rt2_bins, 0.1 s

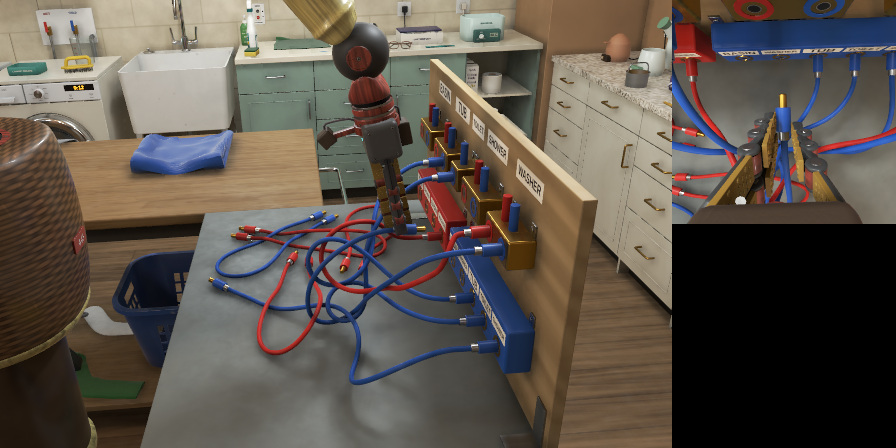R 750 -90 224, 20 0 -98, 1 -100 0, 16. Base. Camera 593 -995 664, 5 90 -44, 100 -8 -4

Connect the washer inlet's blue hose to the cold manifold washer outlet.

0 132 129 120 129 127 128 255 128 128 128
